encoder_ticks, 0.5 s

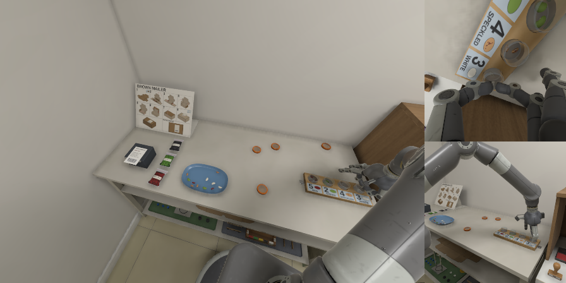R joints 20 44 -8 84 1 48 -92, 687 -279 51, 21 -4 -98, 70 71 12, 3, tips 0 -16 158, 30 100 174, 0 10 161, -30 100 174. Torso joints 695. Base. Camera 10 195 764, 60 33 -73, 48 -88 0
2272,2549,1954,3007,2059,2590,1007,3,0,-16,158,30,100,174,0,10,161,-30,100,174,695,0,0,2048

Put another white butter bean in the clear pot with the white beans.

2235,2490,1931,3044,2050,2628,1007,21,0,-23,158,30,117,163,0,21,161,-30,115,164,695,0,0,2048
